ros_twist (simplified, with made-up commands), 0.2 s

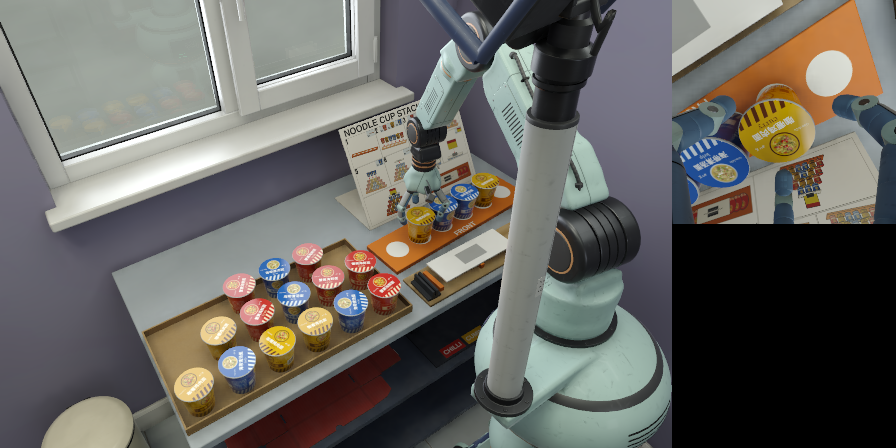R 488 -96 116, 1 0 -100, 85 53 1, 91, tips 0 -54 147, 47 27 147, -46 26 146. Base. Camera -333 659 1014, 65 -39 -65, -55 -84 -4

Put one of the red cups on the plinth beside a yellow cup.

twist: {linear: {x: -0.082, y: 0.136, z: 0.037}, angular: {x: -0.01, y: -0.01, z: -0.47}}
gripper: {position: 0.092}
thumb: {thumb_x: 0.000, thumb_y: 0.000, thumb_z: 0.000}
index: {index_x: 0.000, index_y: 0.000, index_z: 0.000}
middle: {middle_x: 0.000, middle_y: 0.000, middle_z: 0.000}
cmd_vel: {linear: {x: 0.000, y: 0.000}, angular: {z: 0.00}}
